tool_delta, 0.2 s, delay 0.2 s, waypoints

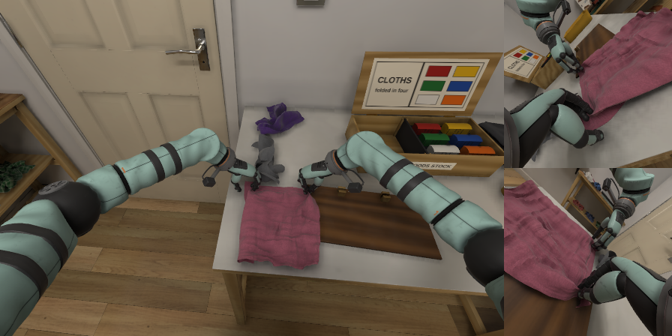R 152 540 415, 0 100 0, -95 0 31, 0, tips 12 34 105, 18 42 106, 2 40 105. L -23 548 432, 0 100 0, -98 0 -18, 29, tips 13 -18 104, 18 -61 105, 4 -58 106. Base. Head 5 38. Camera 564, -1 73 68, 100 1 0

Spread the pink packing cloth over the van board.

R500500500500501502500t504528486i497479489m502493496 L497505500500501501499t500499500i499501500m500498500 B500500500 E501498
